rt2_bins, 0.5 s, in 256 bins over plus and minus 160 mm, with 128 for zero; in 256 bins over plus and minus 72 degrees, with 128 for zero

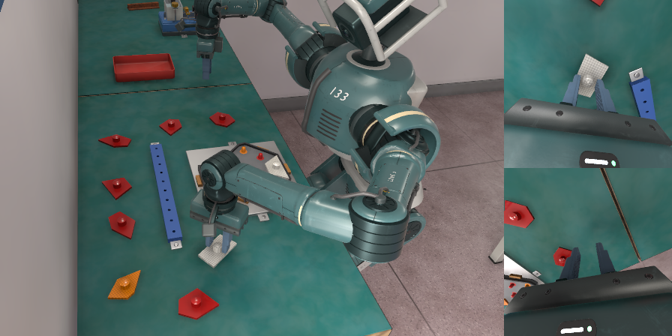R 329 -383 108, -1 0 -100, -34 -94 0, 30. L 430 222 27, 0 0 -100, 77 -64 0, 28. Base. Camera 588 813 762, -26 -72 -64, -96 28 8

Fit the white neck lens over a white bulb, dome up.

0 128 128 128 128 128 128 185 128 128 124 128 128 128 254 128 128 128
